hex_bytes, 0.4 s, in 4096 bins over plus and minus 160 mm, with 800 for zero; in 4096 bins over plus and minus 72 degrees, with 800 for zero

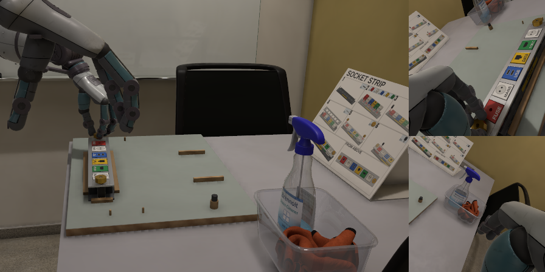R -173 175 599, 0 100 0, 97 0 24, 119, tips 21 -14 152, 30 130 154, 6 130 155. L -292 406 1257, 0 100 0, -93 1 36, 13, tips 22 -40 153, 35 -74 155, 8 -74 153. Base. Camera 487, 1 31 95, 100 -5 0

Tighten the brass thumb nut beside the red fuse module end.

8008008008008008000008008008008008008008008008007F77FE7FC804807B38FFF800800800800800800800800800800800800
